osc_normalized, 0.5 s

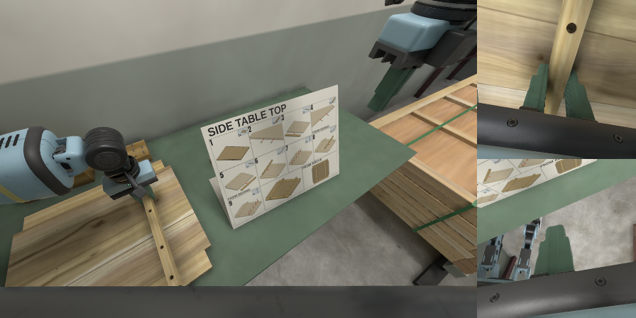R 463 -246 344, 1 0 -100, 34 -94 1, 0. L 439 275 42, -1 0 -100, -53 85 1, 20. Base. Head 0 50. Camera 191 0 515, 64 0 -77, 0 -100 0

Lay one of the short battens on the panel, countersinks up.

[0.000, 0.000, 0.000, 0.000, 0.000, 0.000, 0.99, -0.008, 0.000, -0.043, 0.000, 0.000, 0.000, 1.00, 0.000, 0.000, 0.000, 0.000, 0.000]
